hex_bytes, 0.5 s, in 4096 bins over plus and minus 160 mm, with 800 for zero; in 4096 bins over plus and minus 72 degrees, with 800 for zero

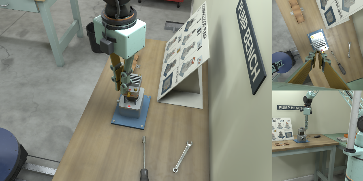R -36 538 518, 1 100 0, 76 -1 -65, 9. Base. Camera 725, 2 74 68, 100 -2 0

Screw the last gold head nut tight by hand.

80E83C7FF7FB7FE543EAC800800800
